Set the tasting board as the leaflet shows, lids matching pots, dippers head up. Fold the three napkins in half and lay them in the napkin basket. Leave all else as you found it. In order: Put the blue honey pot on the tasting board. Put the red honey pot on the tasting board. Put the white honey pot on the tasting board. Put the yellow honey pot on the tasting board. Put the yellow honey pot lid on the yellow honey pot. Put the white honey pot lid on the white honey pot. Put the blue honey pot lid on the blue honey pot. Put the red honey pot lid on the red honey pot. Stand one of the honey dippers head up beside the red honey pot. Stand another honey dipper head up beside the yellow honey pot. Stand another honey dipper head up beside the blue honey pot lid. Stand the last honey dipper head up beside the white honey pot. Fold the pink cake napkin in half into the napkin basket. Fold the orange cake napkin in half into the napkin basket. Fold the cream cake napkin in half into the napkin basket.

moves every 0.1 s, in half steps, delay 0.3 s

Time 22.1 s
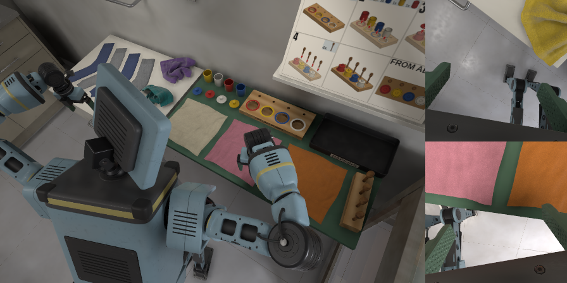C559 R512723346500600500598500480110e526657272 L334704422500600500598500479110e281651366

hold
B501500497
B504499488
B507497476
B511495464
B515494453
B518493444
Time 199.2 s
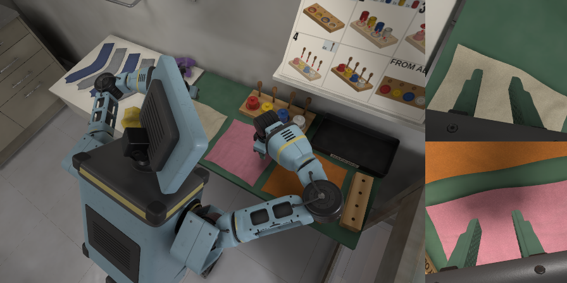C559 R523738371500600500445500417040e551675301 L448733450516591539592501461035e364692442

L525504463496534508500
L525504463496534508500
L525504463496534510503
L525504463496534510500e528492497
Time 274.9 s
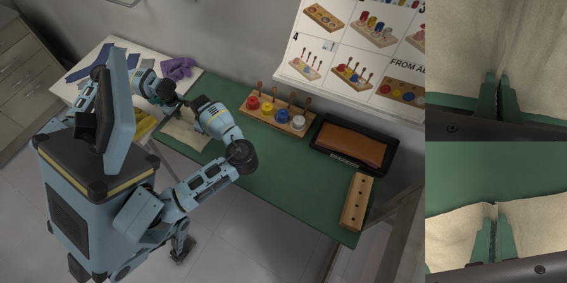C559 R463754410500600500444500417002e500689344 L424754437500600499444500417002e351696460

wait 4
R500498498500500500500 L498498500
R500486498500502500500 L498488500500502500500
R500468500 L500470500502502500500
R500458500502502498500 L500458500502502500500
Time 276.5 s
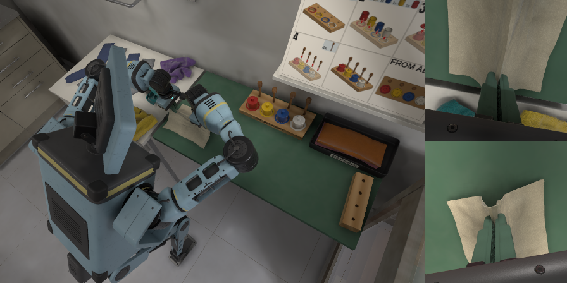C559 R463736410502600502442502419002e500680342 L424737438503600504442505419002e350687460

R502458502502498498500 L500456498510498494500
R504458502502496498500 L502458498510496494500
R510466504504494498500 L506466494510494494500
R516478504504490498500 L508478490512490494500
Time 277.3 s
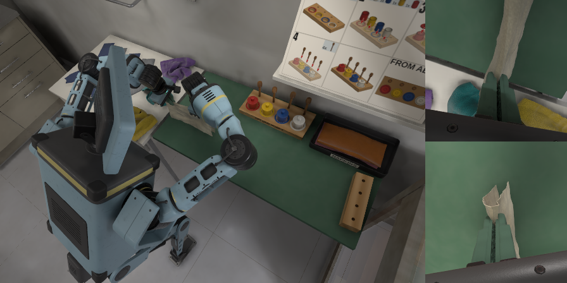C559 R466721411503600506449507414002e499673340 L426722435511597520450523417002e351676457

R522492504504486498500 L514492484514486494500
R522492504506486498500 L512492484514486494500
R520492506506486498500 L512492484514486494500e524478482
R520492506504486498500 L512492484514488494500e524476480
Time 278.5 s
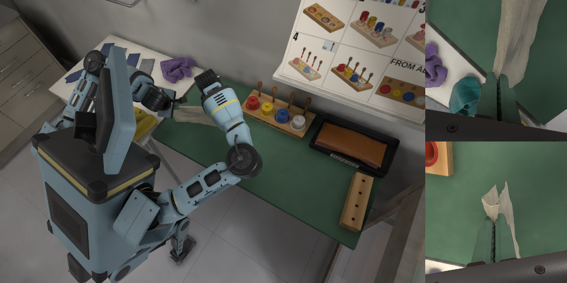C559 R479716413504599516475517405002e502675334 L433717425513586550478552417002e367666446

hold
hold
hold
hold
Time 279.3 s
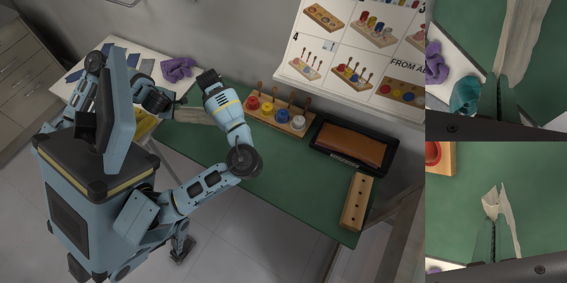C559 R479716413504598517476518404002e502675333 L434716425513585552480553418002e368665445

hold
hold
hold
hold
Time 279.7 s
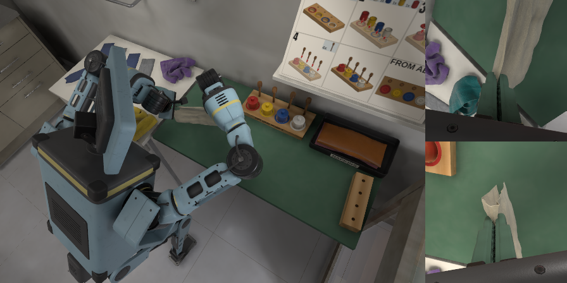C559 R479716413504598517476518404002e502675333 L434716425513585551480553418002e368665445

B503497495
B508492488
B514486479
B519480471
B523475464
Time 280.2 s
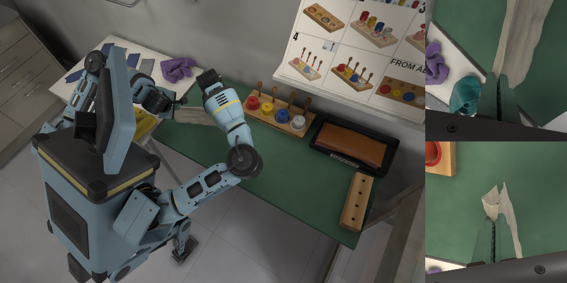C559 R481715412505598517476518405002e504675331 L435716424514585551479553418002e372665445

B527470457
B530467452
B532464448
B534463446
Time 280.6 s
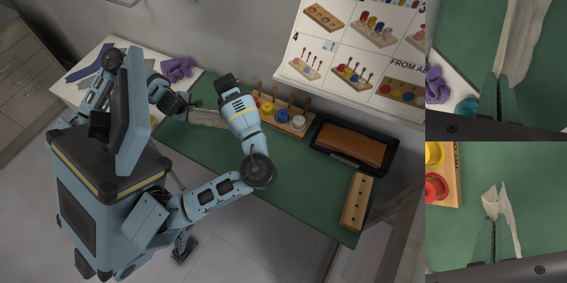C559 R501716402506598516467518407002e518675318 L457716418518585550472553420002e398665445

B534462445
B534462445
B533463446
B531466450
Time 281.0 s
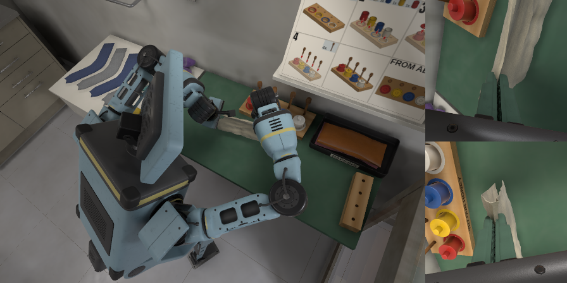C559 R533716381508598515453518414002e536675295 L491716404526585546460553425002e438665440

L498500500 B528469455
B524473461
B520478467
B516483474
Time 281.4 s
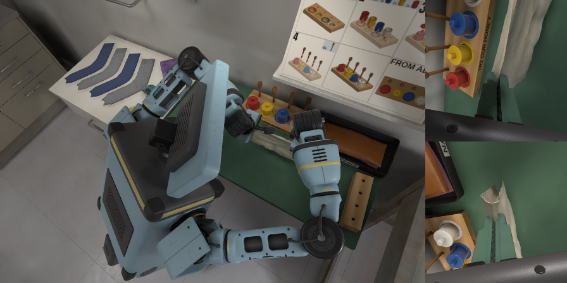C559 R560716355511598514440518422002e550675270 L523717384532585542448553433002e474665428

B511489483
B506495492
hold
hold
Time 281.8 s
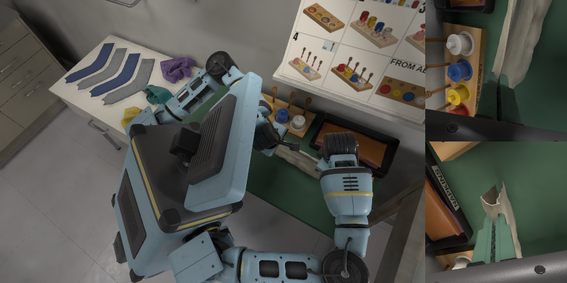C559 R574716338512598513433518428002e555675256 L540717370536585539442553438002e493665420

hold
hold
hold
hold
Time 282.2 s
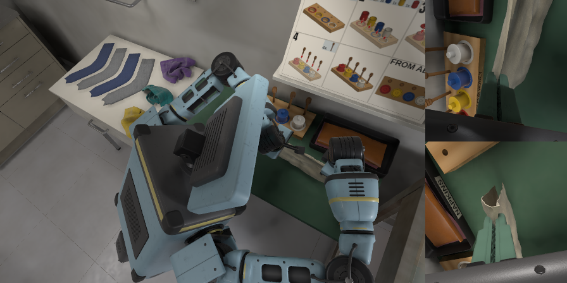C559 R575715337512598513432518428002e555675256 L540717370537585538442553438002e494665420

hold
hold
hold
hold
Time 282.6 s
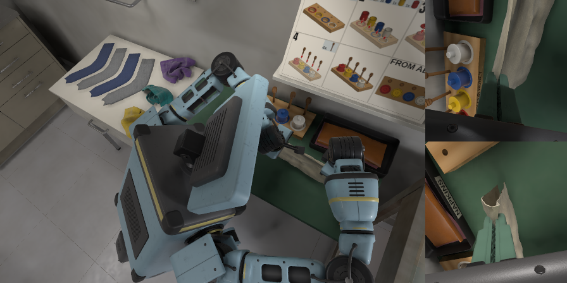C559 R575716337512598513432518428002e555675256 L541717370537585538442553438002e494665420

hold
hold
hold
hold
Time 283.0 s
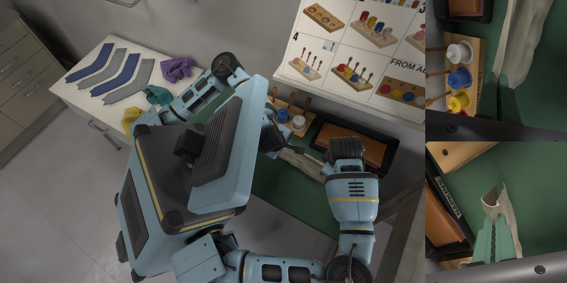C559 R575716337512598513432518428002e555675256 L541717370537585538442553438002e494665420

hold
R510498504502498498500 L510498502502498498500
R524498508504496496500 L520498504
R536498511506496496500 L530496503504496498500
R544498513508494494500 L538496505506494496500
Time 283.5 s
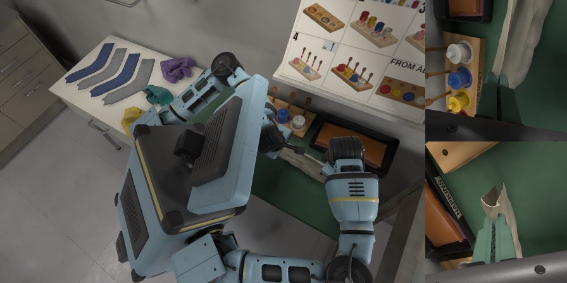C559 R575716337512598513433518428002e556675256 L541717370537585539442553438002e494665420

R548496513508494492500 L542494505506494494500
R548496513508494492500 L542494505506494494500
R546494515510494492500 L540494507506494494500
R546496515510494494500 L540494505506494494500
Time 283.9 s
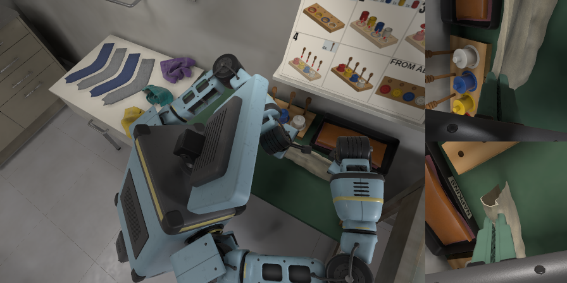C559 R585715340516597519437525427002e556677258 L549716371537582543447557438002e496666416

R548496515510494492500e502502510 L542494505506494494500
R548498515510494490500e502500510 L542496507508494494500
R548498517514494490500 L542498511508496494500
R546500517516496488500 L542498511510496494500
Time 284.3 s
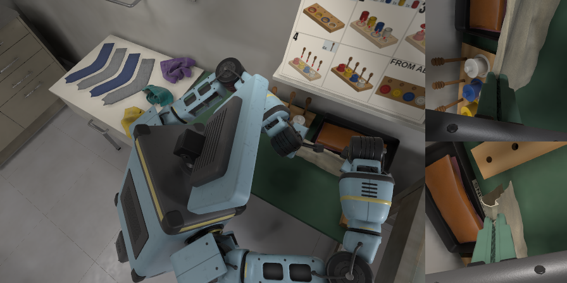C559 R594714343519595525441532426002e557679259 L557715372538579548451561438002e498666411

R546500517518496488500 L542498513510496494500e507498474
R546500517518496488500 L542498511510496492500
R548498517520496486500 L542498513510498492500
R546500519520496486500 L542500513510498492500
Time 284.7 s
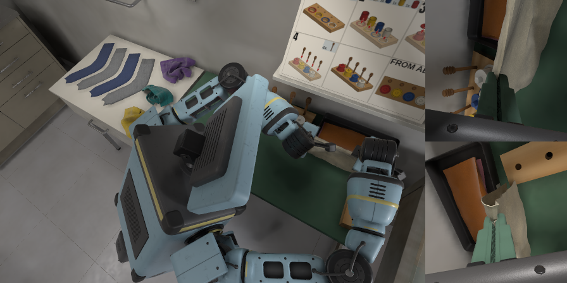C559 R604714346526590535447543427002e557681260 L566714374539574554456567440002e500667406

R544500519518498488500 L542498515508498494500
R540500521518498488500 L540498515508498494500
R538500523518500488500 L536500519508498494500
R536502521518500488500 L534500519508500494500
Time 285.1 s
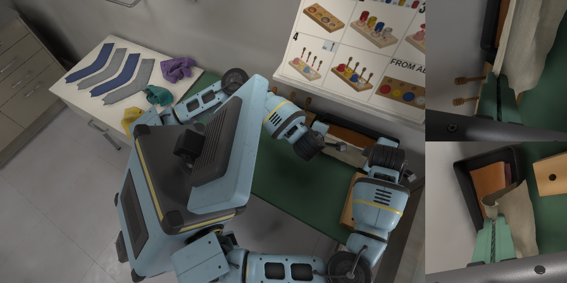C559 R614713350533581548454558433002e558686260 L575714377542568560461573444002e502669401

R532500519518500488500e502514500 L532500519506500496500
R526500515516500490500e502512500 L528500515506500496500
R520498512512500492500e502512502 L522500512
R516498510508500494500e500508502 L516498510504502496500
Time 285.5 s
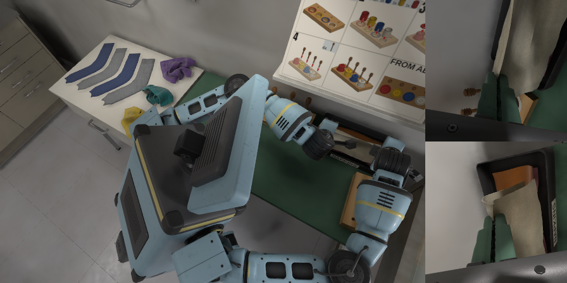C559 R622714355539571558460570441002e559690261 L583714381544563564465578448002e504671398

R508504506504500496500
hold
L500498500
hold
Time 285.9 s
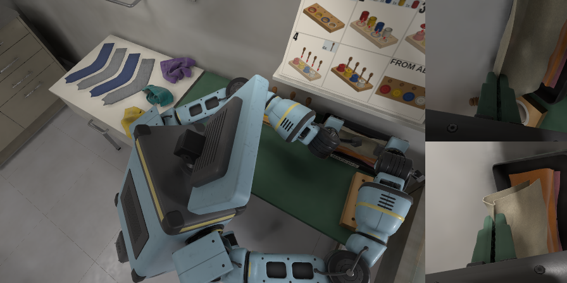C559 R627714357543565563464576446002e559692261 L588714384545560566466580450002e504673397

hold
hold
hold
R506502508502500500500 L506502508
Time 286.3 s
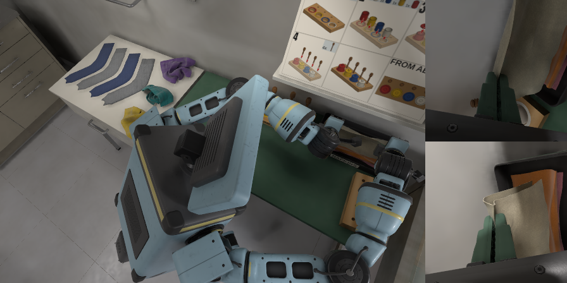C559 R627714357543564563464577447002e559692261 L588714384546560566466580450002e504672397

R512504518504500498500 L512506520
R519508530504500498500 L519508530502498500500e502506502
R521508538506500496500 L523510536e500504502
R523510538506500496500 L525510535502500498500
R525514535506500496500 L523510538
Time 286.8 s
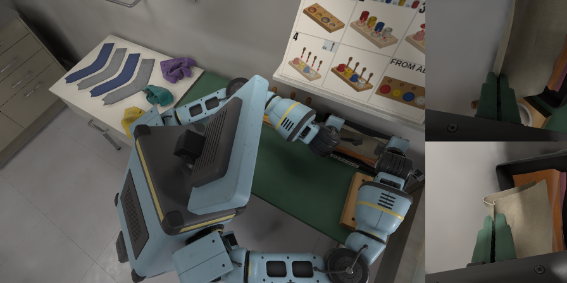C559 R628714360544563564465578448002e559693265 L589715386545560566466580450002e505674397

R525512535 L523512536500500500500
R523518536500500500500 L523518534
R521522536 L523522534498500502500
R521522534498500502500 L523522534
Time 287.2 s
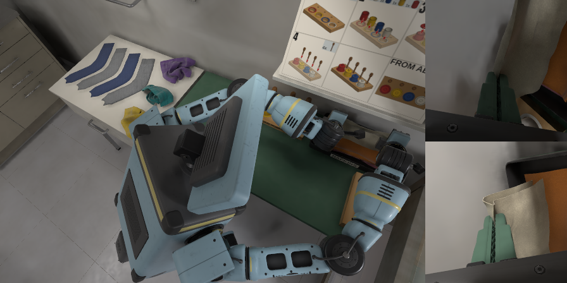C559 R634717369545559567467581451002e559695275 L595718395545559567467581451002e505676398

R521520530496500502500 L521522530496500502500
R516522524494500502500 L516522522496502502500
R500526502492502504500 L502524502492502504500
R486530478490502506500 L488528480488500506500
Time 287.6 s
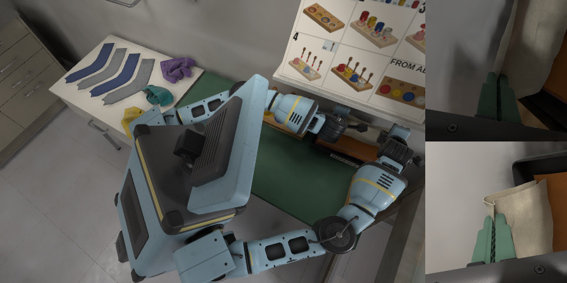C559 R638721375544561566466580450002e557697290 L599722402544561566466580450002e506681399

R481530464488500508500 L479530466486500508500
R479530464486500510500 L477532464488500510500
R477532468486500510500 L477534468488500510500
R477532470486500508500 L479534470486500508500
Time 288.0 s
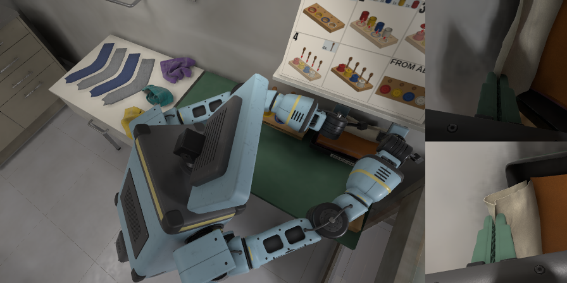C559 R638727374543566562463575445002e557698289 L599727401542567561463575445002e507683400

R479534468486500508500 L479534470486500508500e502506504
R481534468486500508500e506498480 L479534470486500510500e502506502
R481536472488500510500e504496486 L481536470486500510500e504510502
R483534474488500510500 L483538474486500510500
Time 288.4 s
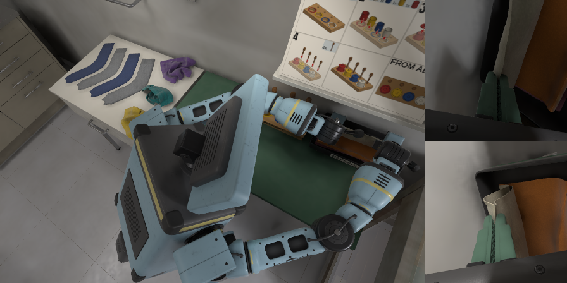C559 R633734367538575555458566438002e558699283 L594734394538575554458566438002e507685401

R484538478486500510500 L486538478486500508500
R488532482486500508500 L488532482488500508500
R490526486490500506500 L492526488490500506500
R494518490494500504500 L494518490492500504500
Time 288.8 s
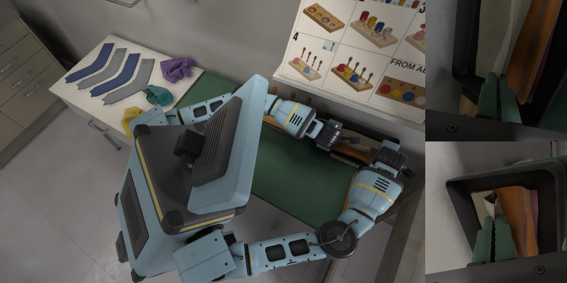C559 R629742361532582547454557432002e559699280 L590742388532582547453557432002e507688401

R498510494496500502500 L496510494
hold
hold
hold
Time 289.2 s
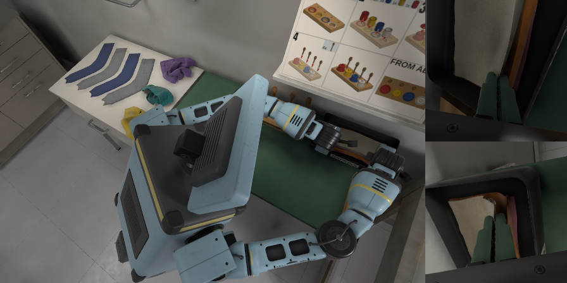C559 R628747359529586542451551429002e559700280 L588747385528587541451550428002e507690402

hold
R500498502500500500510 L500500500500500500510
hold
hold
hold
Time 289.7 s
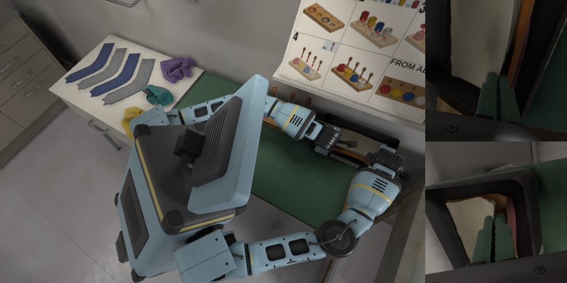C559 R627747359528587541451550428002e559700281 L588747385528587541451550428005e507690402

R500500500500500500512 L500500500500500500512
hold
hold
hold
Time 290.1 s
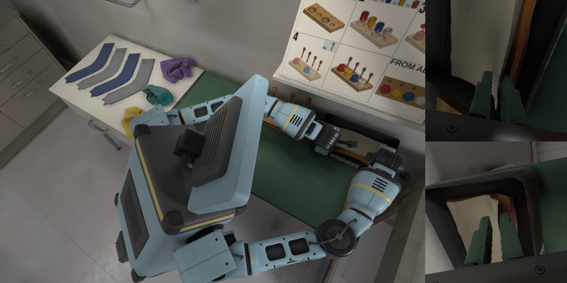C559 R627747359528587541451550428019e559700281 L588747385528587541451550428019e507690402

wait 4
R496492494 L498492496
R492484490 L494482492
R490472484 L490472486
R488466482500500500503 L486468484502500500503
R486466482498500502500 L484466482500500502500
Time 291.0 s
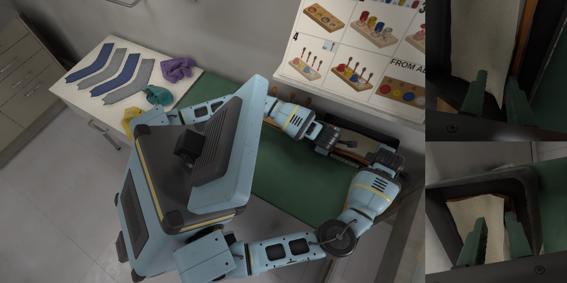C559 R627746358528587541451550428024e559699279 L588746384529587541451550428024e507689402

R484466480496500504500 L484466480498500502503
R482466480496500504500 L482468480
R482468480496500504500 L482468480
R484470482496500504500 L484470482e496472496
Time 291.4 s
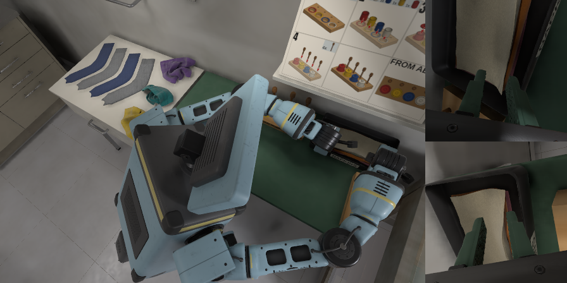C559 R624739354528587540451549428027e559695273 L585739381528587541451550428028e506685402

R486474484496500502503 L486474486
R490480490496498502500 L488480488498500502503
R494486492 L492486492
R496492496 L496492496
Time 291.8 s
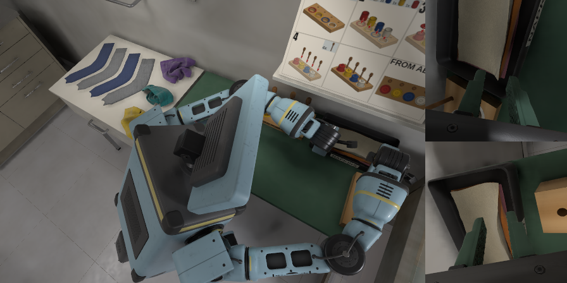C559 R620732350526589538450546427027e559692269 L581733377528587541451549428028e506680402

hold
hold
hold
hold
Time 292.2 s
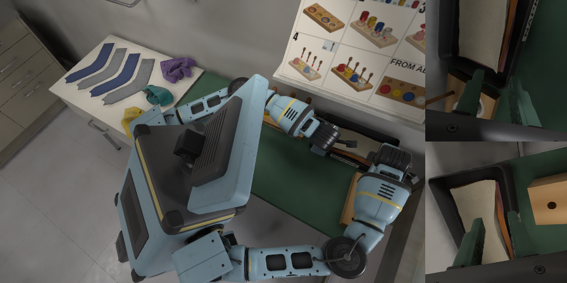C559 R619729349525590537450544426030e559691268 L580730375527588540451548428031e505679402

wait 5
R484500494496502502505 L486500492500500500504
R468500485490502506514e498482486 L470498485500502500513
R451496475486504508500 L454496479
R439494469484504510509 L444498477500502500509
R433498467484504512500 L439498475500504500500
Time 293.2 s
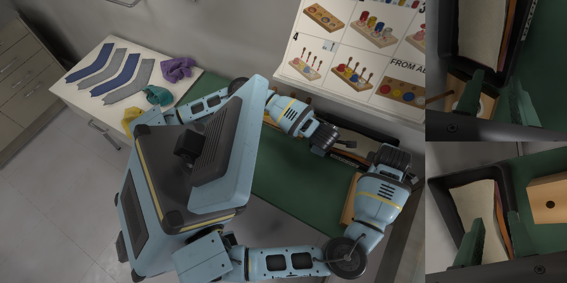C559 R616729348524591535449542425037e559689267 L578730374527588540450548428041e505678403

R433494469486506512508 L440494477498506502507
R431490475488508510500 L438494483496508504500
R432490481490508508508 L438492491496508506508e483484532
R432490483490508508500e496482482 L440490493494508506500e483484530
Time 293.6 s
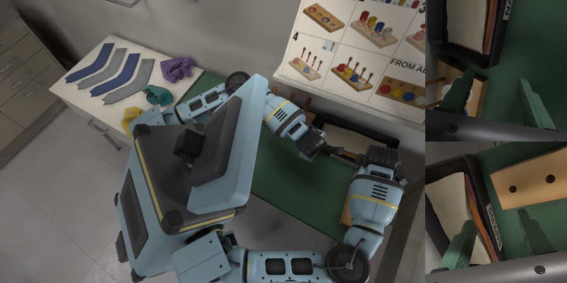C559 R603729342517596524444530423059e558686261 L566729369529587539449549429059e503676409

R432490481490508508508e494480484 L440490493494508506508e485488528
R432488481490508508500e494482486 L440490493494508506500e485490528
R432490483490508508505e496486490 L442492493494506506506
R438492485492508508500e496488490 L446492493494506504500
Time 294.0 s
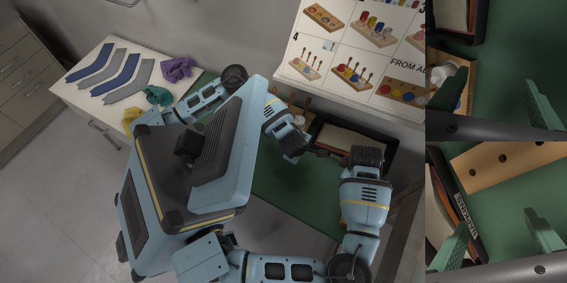C559 R589727337513598516437520425075e557683257 L553727367528590534443544431074e499673416

R448492485494506506504 L454492495496506504503
R460494489494504506500 L462494497498506504500
R470494493496504504500 L474496497498504504500
R484498496 L486498498
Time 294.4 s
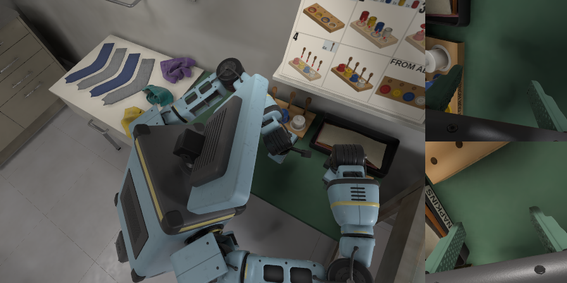C559 R575725334508599509432512427086e556680254 L540725366527592529438540432085e496672421

hold
R500500500
hold
hold
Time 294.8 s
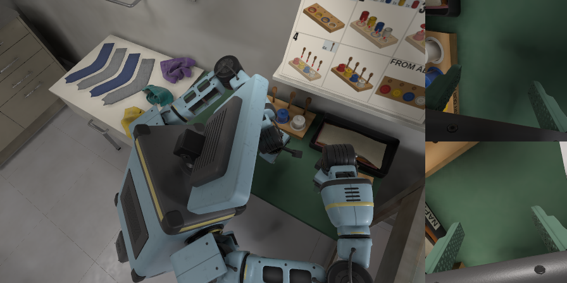C559 R569724332507600507430509429086e556680254 L535724365526593527435538434085e495672422

hold
hold
hold
hold
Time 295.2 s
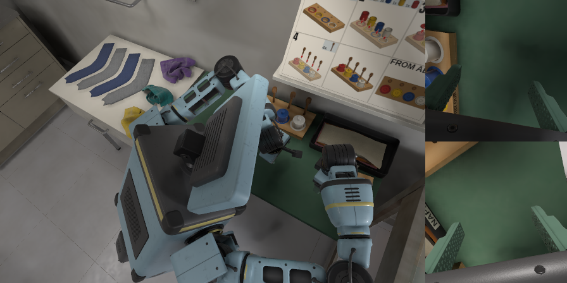C559 R569724332506600507430509429086e556680254 L536724365526593527435538433085e495672422

hold
hold
hold
hold
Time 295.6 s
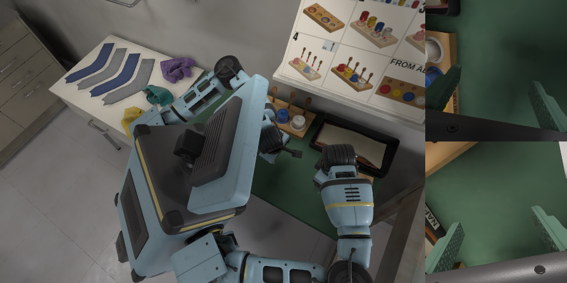C559 R569724332506600507430509429086e556680254 L536724365526593527435538433085e495672422

done
